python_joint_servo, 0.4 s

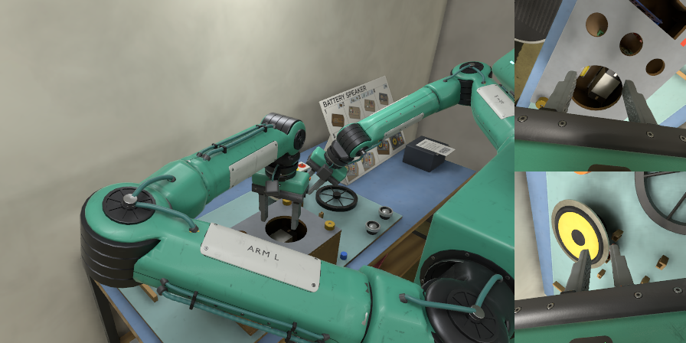R joints 108 46 -119 118 -116 47 145, 606 -156 88, 49 27 -83, -73 -39 -56, 25. L joints 111 39 -97 120 106 -86 13, 463 119 194, 1 -2 -100, 92 39 0, 60. Torso joints 545. Base. Camera 15 618 716, 62 -59 -51, -69 -72 0
right.servo_j([1.876, 0.809, -2.070, 2.053, -2.018, 0.814, 2.535])
right.gripper.move(0.025)
left.servo_j([1.934, 0.677, -1.700, 2.099, 1.858, -1.493, 0.227])
left.gripper.move(0.060)
torso.move(0.545)
base.move(0.000, 0.000, 0.000)

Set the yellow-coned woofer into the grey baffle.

right.servo_j([1.926, 0.727, -2.073, 1.890, -1.677, 0.928, 2.370])
left.servo_j([1.895, 0.504, -1.703, 1.873, 1.839, -1.476, 0.117])
